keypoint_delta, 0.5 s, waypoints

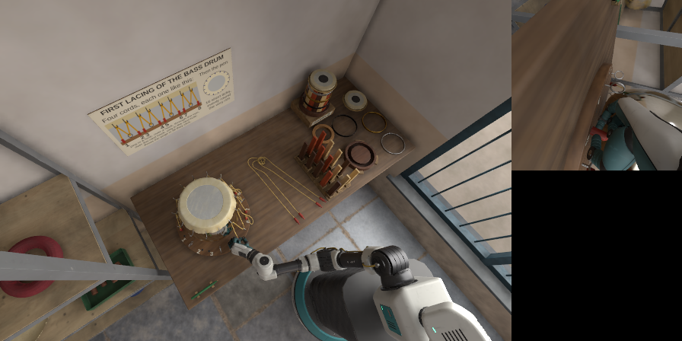R -50 1374 202, -15 51 85, -99 -1 -16, 0, tips 19 37 104, 19 59 108, 7 45 63, -10 43 56, -22 42 50. Base. Camera 1405, 3 92 38, 100 -3 0

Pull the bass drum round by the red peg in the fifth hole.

R567506579467499496468499489t502515491i504479487m500499501r500500500l500500500 B500500500
